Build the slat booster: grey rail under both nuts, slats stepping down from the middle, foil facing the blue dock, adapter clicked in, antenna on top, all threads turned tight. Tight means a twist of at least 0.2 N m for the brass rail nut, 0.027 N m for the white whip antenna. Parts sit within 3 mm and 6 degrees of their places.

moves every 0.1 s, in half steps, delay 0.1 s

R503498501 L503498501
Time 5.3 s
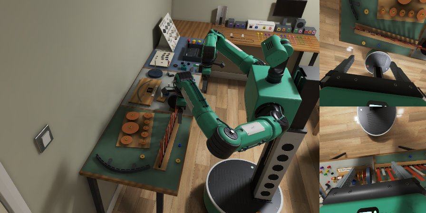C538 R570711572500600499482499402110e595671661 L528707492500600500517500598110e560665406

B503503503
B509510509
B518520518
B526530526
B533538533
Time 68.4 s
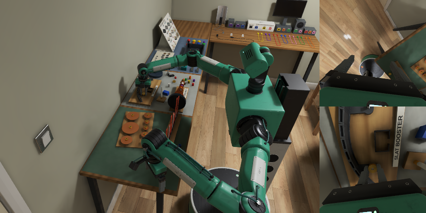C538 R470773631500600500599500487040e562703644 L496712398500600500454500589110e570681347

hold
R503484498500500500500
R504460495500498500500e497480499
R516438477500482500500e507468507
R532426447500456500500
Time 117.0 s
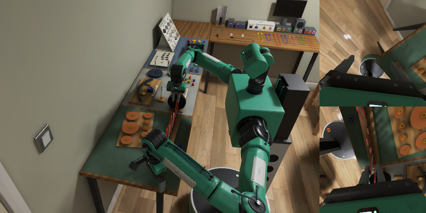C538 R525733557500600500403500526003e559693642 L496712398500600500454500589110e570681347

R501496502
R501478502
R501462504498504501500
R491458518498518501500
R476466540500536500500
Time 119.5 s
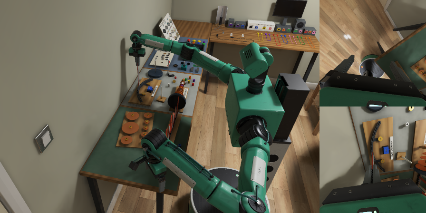C538 R459723652500600500597500476003e550685633 L495712398500600500454500589110e570681347

R502498499500500500500
hold
hold
hold
hold
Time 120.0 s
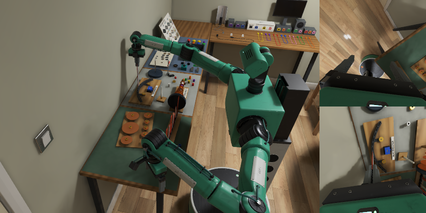C538 R459723652500600500597500476003e549685633 L496712398500600500454500589110e570681347

R504502499
R505506497
R503506498
R503506498
R503506498
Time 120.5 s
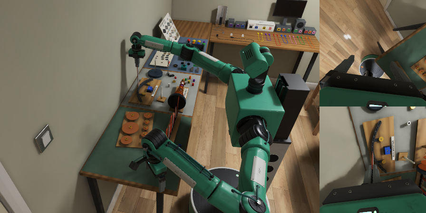C538 R459725652500600500597500476003e550686634 L496712398500600500454500589110e570681347

R502506499
R502504499
R503504498
hold
R503500501
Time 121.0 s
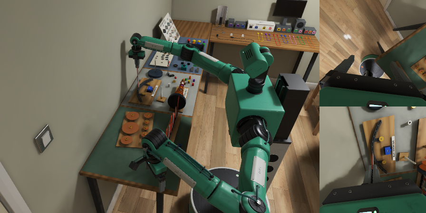C538 R459726652500600500597500476003e550686634 L496712398500600500454500589110e570681347

hold
hold
R503506498
R504512499
R503516501
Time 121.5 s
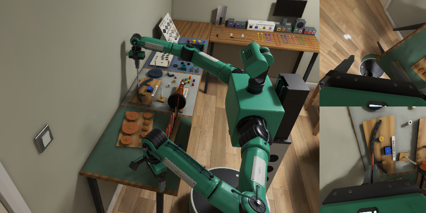C538 R459728652500600500597500476003e550687634 L496712398500600500454500589110e570681347

R503514501
R503510501500496500500
R503504501500492500500
R503504501500492500500
hold
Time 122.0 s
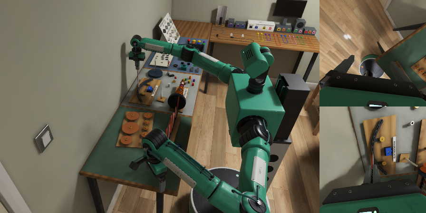C538 R459729652500600500598500480003e550688634 L496712398500600500454500589110e570681347

hold
hold
R503504501500500500510
R503504501500500500506
hold
hold
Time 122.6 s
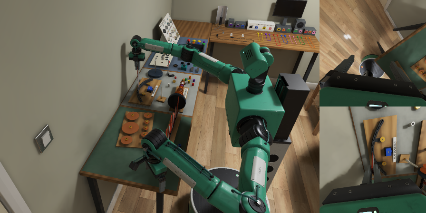C538 R459730652500600500598500480007e550688635 L495712398500600500454500589110e570681347

R504490499
R504480499
R502468499
R502458499
R504458492500492500500
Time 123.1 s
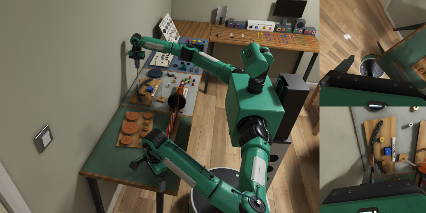C538 R459723652500600500598500481007e550686634 L495712398500600500454500589110e570681347

R509468482500480500500
R515482461500456500534
R523494437500428500500
R528502419500410500500
R531504412500404500500e523504521
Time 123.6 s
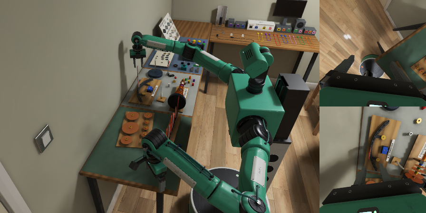C538 R463720639499600500595500530041e555685638 L496712398500600500454500589110e570681347

R529504411498402501500
R529504411497400499500
R531504412499400498500
R531504412499400498500
R529504411499402498500
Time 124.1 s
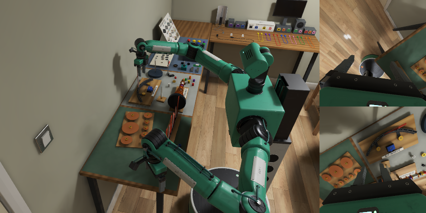C538 R471722613499600500523500597041e559687641 L496712398500600500454500589110e570681347

R529504411500402500500
R529504411500400500500
R531504412499400498500
R529502413499402498500e483498485
R529502413499402498500
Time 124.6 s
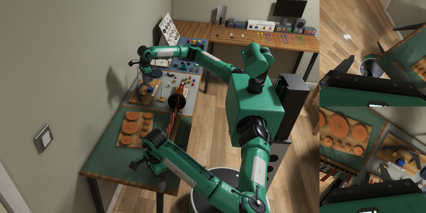C538 R479723588499600500436499577041e556688639 L496712398500600500454500589110e570681347

R531502412499402498500
R529504413500400500500
R529504413500400500500
R530504415499402498500
R530504415499402498500
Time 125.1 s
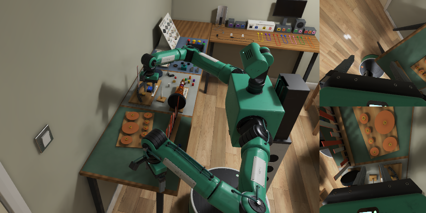C538 R485724567500600500400500503041e549689633 L496712398500600500454500589110e570681347

R529504413500402500500e465502461
R529504413500402500500e466496460
R529504413499402498500
R529504413499400498500
R530504415500400500500
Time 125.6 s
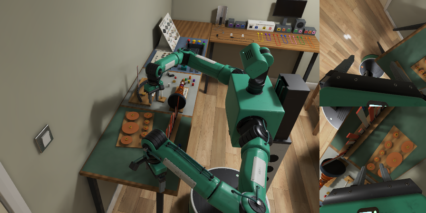C538 R492726543500600500438500422041e539689621 L496712398500600500454500589110e570681347

R530502415500400500500
R530502415499402498500
R529504413499402498500
R529506413500400500500e468486435
R530504415500400500500e473470434
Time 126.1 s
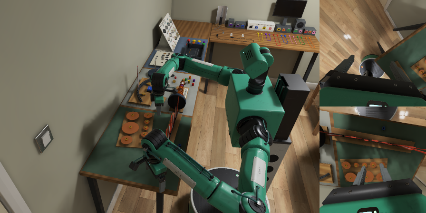C538 R501727516500600500535500407041e530689605 L495712398500600500454500589110e570681347

R530502415500402500500e475480433
R528502416500404500500
R528504419500406500500
R524504431500418500500
R517502450500440500500
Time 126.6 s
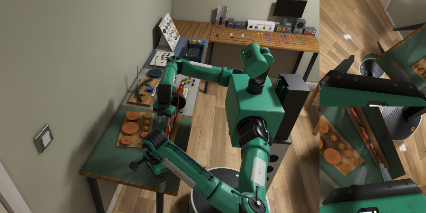C538 R507729496499600500591501458041e523687587 L495712398500600500454500589110e569681347

R512498471500464500500
R508498490500484500500
hold
hold
hold
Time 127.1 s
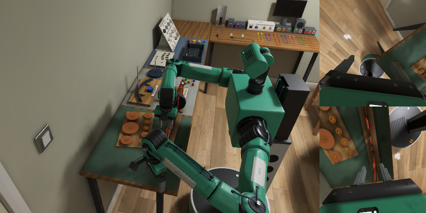C538 R508729492499600500597501474041e523687583 L496712398500600500454500589110e569681347

hold
hold
R502498503
hold
R502498503
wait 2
R507516503
R509534503
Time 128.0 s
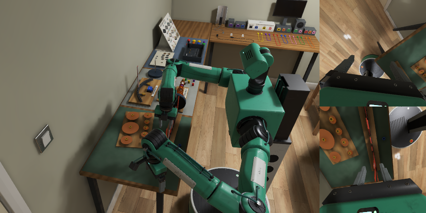C538 R508729492499600500597501474041e523688584 L496712398500600500454500589110e569681347

R508542504
R504536502498500501460
R504522502
hold
hold
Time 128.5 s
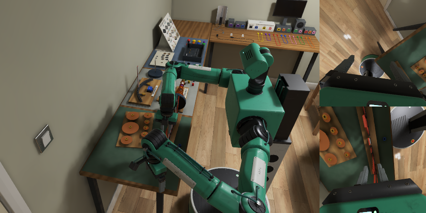C538 R509738493499600500597501474003e522692585 L495712398500600500454500589110e569681347

hold
R501498502
R501494502
R501478502
R499460503500502500500
R483454507500512500500
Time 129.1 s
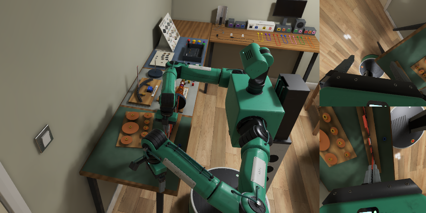C538 R509734493499600500596501473003e523690584 L495712398500600500454500589110e569681347

R464458519500526500500
R454468557500544500500
R452478597498560501500
R457486620498568501500
R463490625500568500500
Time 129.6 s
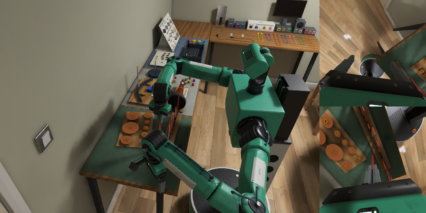C538 R497726511499600499576500435003e527687598 L495712398500600500454500589110e569681347

R468492625500566500500
R467492623500566500500e543494582
R465494624500568500500
R464494627500568500500
R466496626500568500500
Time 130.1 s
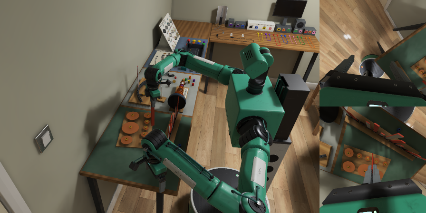C538 R488725541500600499528500404003e539686621 L496712398500600500453500589110e570681347

R466496626501568502500
R466498626501566502500
R466498626500566500500
R466498626500568500500
R465498624501568502500e529498529
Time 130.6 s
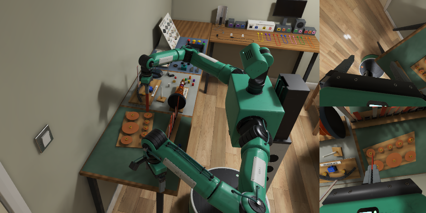C538 R478724576500600499465499406003e551688635 L496712398500600500453500589110e570681347

R465498624501568502500e525496524
R465498624500568500500e521496517
R465498624500566500500
R465498624501566502500
R465498624501566502500
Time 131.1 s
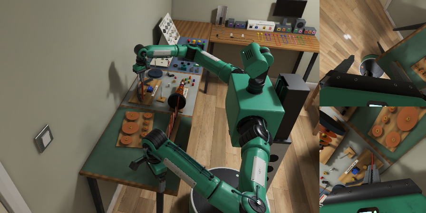C538 R467724613500600499413499451003e556687639 L496712398500600500454500589110e570681347

R465498624501566502500
R467500620503566501500
R468502610503562501500
R476512579501544502500
R487522545501522502500
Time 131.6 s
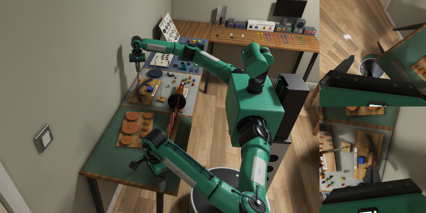C538 R459726643500600499400500506003e551686635 L495712398500600500454500589110e570681347

R495516518501508502500
R501504504
hold
hold
hold
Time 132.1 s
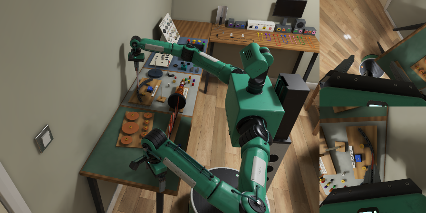C538 R458728645499600500400499509003e551687635 L496712398500600500454500589110e570681347

hold
R502498496
hold
hold
hold
R502500496
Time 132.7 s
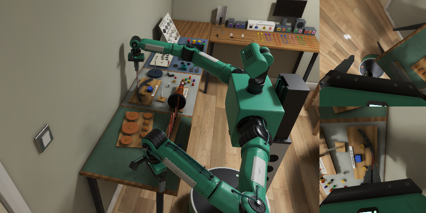C538 R458728645499600500400499509003e551687635 L496712398500600500454500589110e570681347

R503502493
R504504495
R504506499
R503506501
R501506502
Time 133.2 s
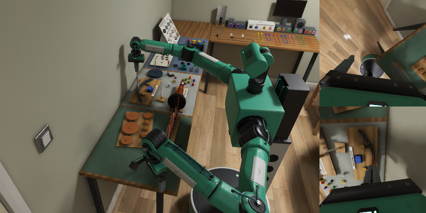C538 R458730644499600500400499509003e551688635 L496712398500600500454500589110e570681347

R503504501
R503506501
hold
hold
hold
R503496501
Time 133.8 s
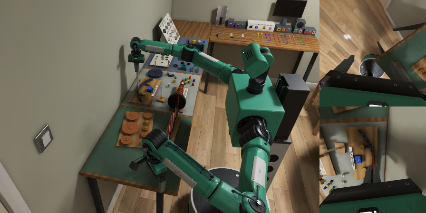C538 R458730644499600500400499509003e551688635 L496712398500600500454500589110e570681347

R503486501
R503484501
hold
hold
R503498501
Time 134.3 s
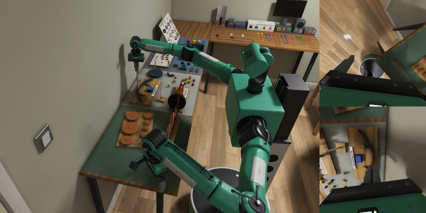C538 R458728644499600500400499509003e551687635 L496712398500600500454500589110e570681347

hold
hold
R503498501
R504498502
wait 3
R503500498
R502502496
R502504499
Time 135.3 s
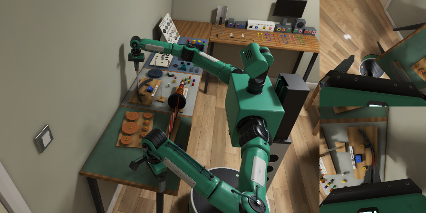C538 R458729644499600500400499509003e551688635 L496712398500600500454500589110e570681347

R503506501
R504506502
R504504502
R503504501
R502506499
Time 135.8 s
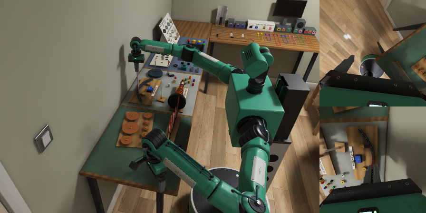C538 R458730645499600500400499509003e551688635 L496712398500600500454500589110e570681347

hold
R503500501
hold
hold
R503506501
R502512499
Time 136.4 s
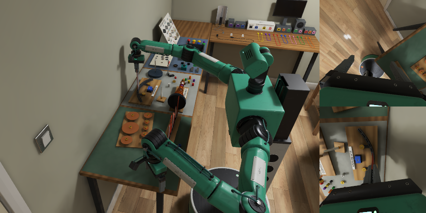C538 R458731645499600500400499509003e551689635 L496712398500600500454500589110e570681347

R502516499
R502514499
R504508499500496500500
R504502499500492500500
R503500501500492500500
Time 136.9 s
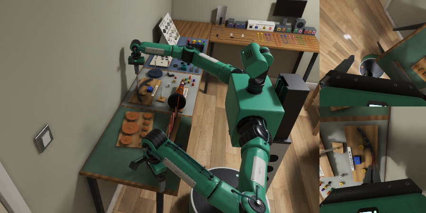C538 R458735645499600500400499507003e552690636 L496712398500600500454500589110e570681347

hold
hold
hold
R503500501500500500510
R503500501500500500506
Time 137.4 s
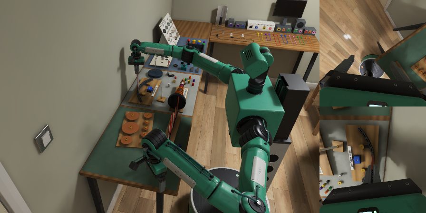C538 R458735645499600500400499505006e551690636 L496712398500600500454500589110e570681347

hold
R504486499
R504474499
R502462499
R502456496
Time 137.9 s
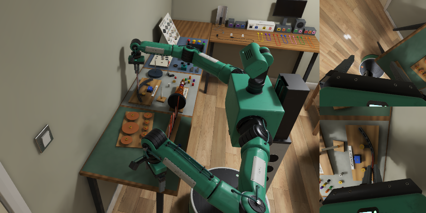C538 R458730645499600500400499505007e551688635 L496712398500600500454500589110e570681347

R511462483
R522474464500502500534
R537488430500504500500
R551498399500506500500
R558504385499506498500
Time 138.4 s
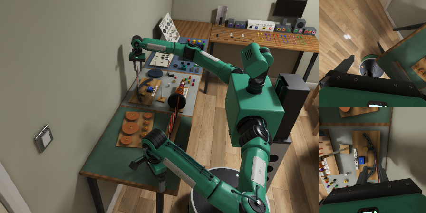C538 R465725630499600500400499508041e557687640 L496712398500600500454500589110e570681347

R558504382499506498500e520500516
R557504380497506499500
R560502381498506501500
R560504381499506498500
R558504382499506498500
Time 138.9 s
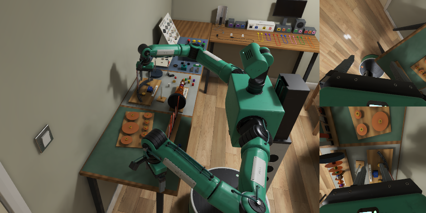C538 R480726598499600500401499513041e561688643 L496712398500600500454500589110e570681347

R557504380497506499500
R559504379497506499500
R559502379499506498500
R557502380500506500500e460492464
R557504380500506500500e455490458
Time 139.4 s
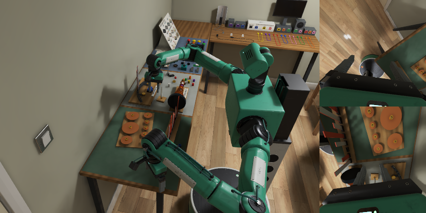C538 R495727566499600500402499519041e554687637 L496712398500600500454500589110e570681347

R558504382497506499500e452488450
R558504382497506499500e449494445
R557502383500506500500e443492432
R556502386500504500500
R554502394497504499500
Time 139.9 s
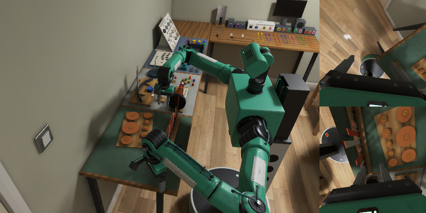C538 R509728536499600500403499524041e539684621 L496712398500600500454500589110e570681347

R542502419497504499500
R528500445
R514500474500502500500
hold
R502498503
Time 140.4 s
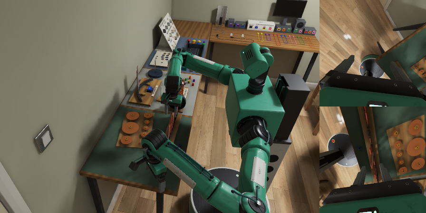C538 R516729520499600500404499526041e533683611 L496712398500600500454500589110e569681347

hold
hold
hold
hold
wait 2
R501518502
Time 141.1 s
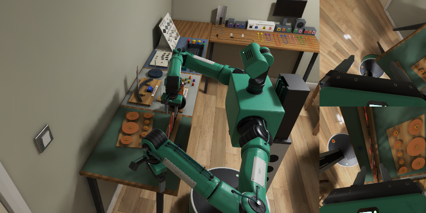C538 R516729520499600500404499526041e533683611 L496712398500600500453500589110e570681347

R500536500
R500540500
R501534502498500501460
R504522502
hold
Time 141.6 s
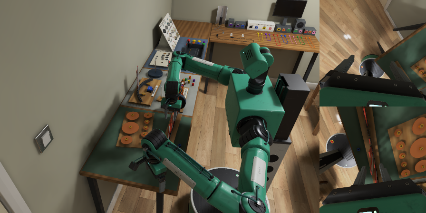C538 R516738520499600499404499526018e533689612 L495712398500600500454500589110e570681347

hold
hold
hold
R501494502
R501478502
R499460503500502500500
